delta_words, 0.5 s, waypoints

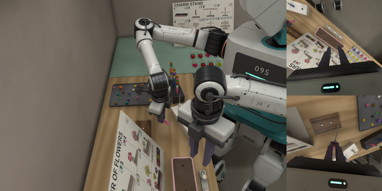R 14 767 713, 2 98 21, 41 -20 89, 11. L 109 566 373, 0 100 0, 70 0 -71, 30. Base. Camera 864, -6 66 75, 100 9 0

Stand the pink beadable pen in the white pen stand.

R right 75 up 15 near 12 tipaway 14 cw 14 tipleft 26 close 11 L right 0 tipaway 0 B500500500
